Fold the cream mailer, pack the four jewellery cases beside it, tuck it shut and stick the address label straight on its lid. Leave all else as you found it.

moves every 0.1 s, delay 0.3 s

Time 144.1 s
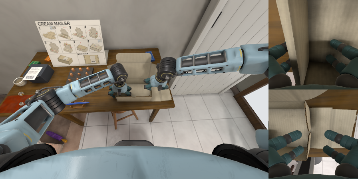C558 R532625334487597521599513502040t519472613i519528613m481528613r481472613e604541287 L476643329491600502600509501061t518539620i519462620m481462620r481536620e416589290 E500558

R550520500486485534500
R538535501487485528500
R526544501490487522500 Lt500499500
R515537501494491514500 Lr500520501
R507524500
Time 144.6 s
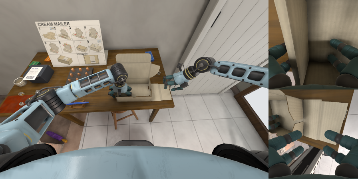C558 R551627332443582500582556509040t519472613i519528613m481528613r481472612e616553272 L476643329491600502600509501061t519539621i519462620m481462620r481540620e415589290 E500558

Lt499499499
Lr500519501
Lt499499499
hold
R499501500 Lr500518502
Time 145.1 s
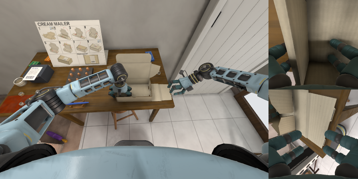C558 R556638332431572488571570512040t519472613i519528613m481528613r481472612e613560276 L476643329491600502600509501060t519539620i519462620m481462620r481540620e415589290 E500558

R499506499
R499511497500499500500 Lr500517502
R498512497e497502504
R498509499
R497505500 Lr500516502
R497503500
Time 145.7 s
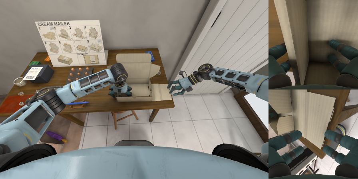C558 R556640331432572488571570513040t519472613i519528613m481528613r481472612e613561276 L476643329491600502600509501059t518538620i519462620m481462620r481540620e415589290 E500558

R496502500
R495501500 Lr500515502
R493501500
R493500500
R493500500 Lr500514503
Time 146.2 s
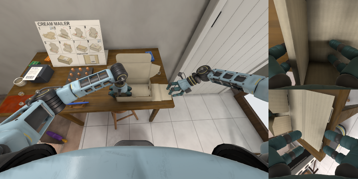C558 R555641331432572488571569513040t519472613i519528612m481528613r481472612e612560277 L476643329491600502600509501059t518538620i519462620m481462620r481540620e415589290 E500558

hold
hold
R494499500m500499499
R494496500
R494494500501500501500i500501500
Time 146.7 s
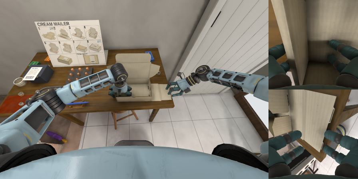C558 R554641331432573488571569513040t519472613i519528612m481529613r481472612e611560277 L476643329491600502600509501059t518538620i519462620m481462620r481539620e414589290 E500558

R494493499507500503500m500498498 Lr500514503
R494493498515500504500
R494492497521501505500m500495496 Lr500514504
R498494497523502504500m500499499
R500496498518502503500 Lr500513503
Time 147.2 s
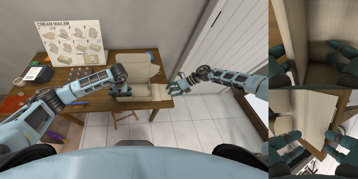C558 R553640331431572491570569517040t519472613i519528612m481529613r481472612e613560275 L476643329491600502600509501059t518538620i519462620m481462620r481539620e414589290 E500558

Rm500501501 Lr500512503
hold
Lr500511503
hold
R499500500
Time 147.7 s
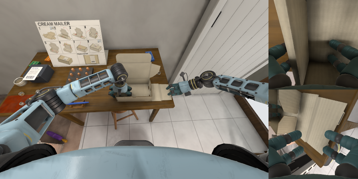C558 R553638331429570508568566531040t519472613i519528612m481528612r481472612e618559267 L476643329491600502600509501059t518538620i519462620m481462620r481540620e415589290 E500558

R499500500499500500500 Lr500511504
R501500500495499500500 Lr500510504
R503500501490499499500
R505500502487499498500
R506500502485499497500
R505502503483499496500 Lr500509504
